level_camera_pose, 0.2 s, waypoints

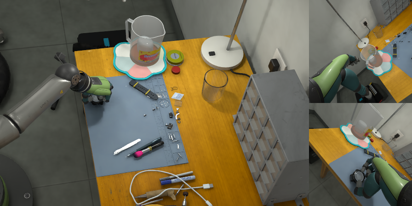R -71 1379 1039, 0 100 0, 86 0 51, 16, tips 17 24 107, 17 67 107, 6 44 67, -10 42 60, -22 40 54. L -59 1151 1284, 0 100 0, -100 0 -9, 96, tips 15 12 123, 21 -106 124, 4 -106 125, -13 -107 122, -28 -104 102. Camera 2131, 7 80 60, 100 -9 0
R482845510500600500586500551016t500500500i500500500m500500500r500500500l500500500 L485788571500600500400500491096t500500500i500500500m500500500r500500500l500500500

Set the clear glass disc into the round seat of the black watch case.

R482842510500600500586500551026t500494500i499509500m500499505r500498504l500500501
